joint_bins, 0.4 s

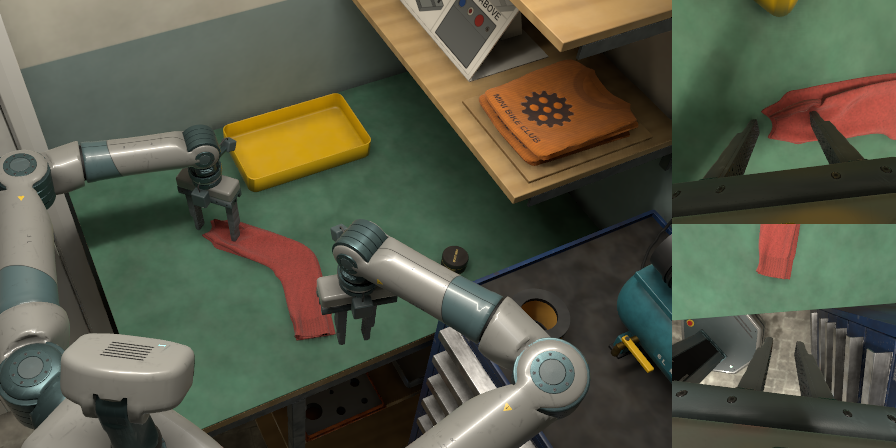R joints 110 29 -90 117 -71 90 43, 483 -79 192, 1 0 -100, 72 -70 0, 34. L joints 91 54 -96 93 92 -82 49, 636 370 15, 1 -5 -100, 18 -98 5, 79. Torso joints 571. Base. Camera -187 -430 1449, 54 32 -78, 54 -84 3

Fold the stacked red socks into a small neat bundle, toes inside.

128 128 128 128 128 128 128 68 127 127 128 127 136 137 126 76 128 128 128 128
